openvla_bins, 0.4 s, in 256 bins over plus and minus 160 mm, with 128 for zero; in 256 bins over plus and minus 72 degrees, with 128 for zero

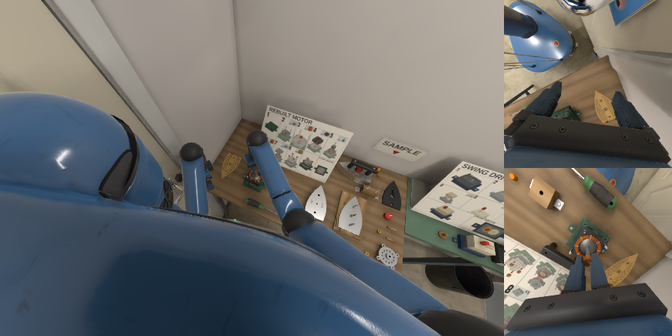R 19 1 838, 0 46 89, -93 34 -17, 15. L -208 49 813, 0 45 89, -47 -79 40, 94. Base. Camera 903, 0 -46 -89

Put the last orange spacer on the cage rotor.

128 129 133 128 128 128 18 128 128 128 128 128 128 254 128 128 128
